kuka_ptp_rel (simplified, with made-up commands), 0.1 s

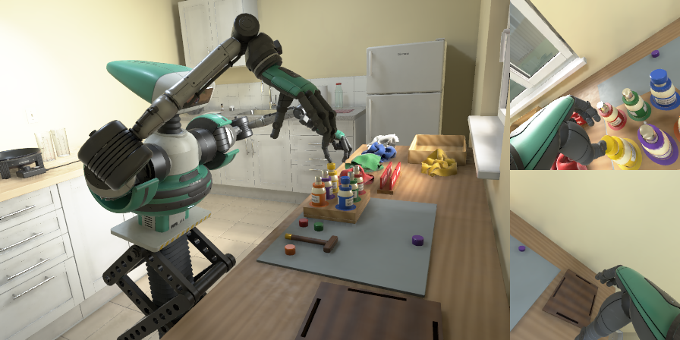R joints 123 38 -69 90 -101 102 -131, 532 -143 380, -1 0 -100, 100 0 -1, 96, tips 15 -12 123, 21 106 124, 4 106 125, -13 107 122, -28 104 102. L joints 110 109 -85 124 77 -66 28, 430 455 168, 9 0 -100, -98 -18 -9, 34, tips 15 -23 124, 24 -72 126, 6 -72 125, -10 -40 66, -21 -39 59. Torso joints 204. Base. Camera 789 -792 509, -48 84 -27, 88 47 -8

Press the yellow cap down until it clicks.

R: PTP_REL {A1 -0.03, A2 0.19, A3 0.05, A4 0.21, A5 0.05, A6 0.00, A7 0.04}
L: PTP_REL {A1 0.30, A2 -0.88, A3 1.36, A4 0.56, A5 0.30, A6 -1.72, A7 1.16}
L: GRIP(40.5)
